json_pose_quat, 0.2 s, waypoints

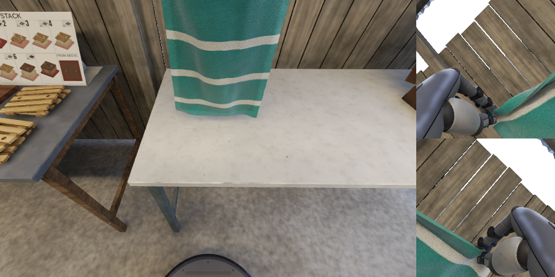R 569 -137 551, 74 0 -67, 67 9 74, 0, tips 11 37 125, 24 47 125, 7 54 128, -10 43 56, -22 42 51. L 568 81 553, 74 0 -67, -67 9 -74, 0, tips 15 -37 125, 22 -52 126, 9 -53 127, -13 -47 121, -28 -49 109. Base. Head 0 49. Camera 128 0 485, 66 0 -75, 0 -100 0
{"right": {"position": [0.569, -0.137, 0.551], "rotation": [0.300, 0.617, 0.674, 0.275], "gripper": 0.000, "thumb": [0.011, 0.037, 0.125], "index": [0.024, 0.047, 0.125], "middle": [0.007, 0.054, 0.128], "ring": [-0.010, 0.043, 0.056], "little": [-0.022, 0.042, 0.051]}, "left": {"position": [0.568, 0.081, 0.553], "rotation": [0.300, -0.616, 0.675, -0.274], "gripper": 0.000, "thumb": [0.015, -0.037, 0.125], "index": [0.022, -0.052, 0.126], "middle": [0.009, -0.053, 0.127], "ring": [-0.013, -0.047, 0.121], "little": [-0.028, -0.049, 0.109]}, "base": [0.000, 0.000, 0.000], "head": [-0.001, 0.850]}

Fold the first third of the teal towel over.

{"right": {"position": [0.569, -0.137, 0.552], "thumb": [0.021, 0.082, 0.100], "index": [0.016, 0.027, 0.114], "middle": [0.003, 0.029, 0.111], "ring": [-0.010, 0.044, 0.055]}, "left": {"position": [0.567, 0.081, 0.553], "thumb": [0.021, -0.082, 0.100], "index": [0.018, -0.025, 0.113], "middle": [0.005, -0.038, 0.119], "ring": [-0.013, -0.046, 0.121], "little": [-0.028, -0.050, 0.109]}}
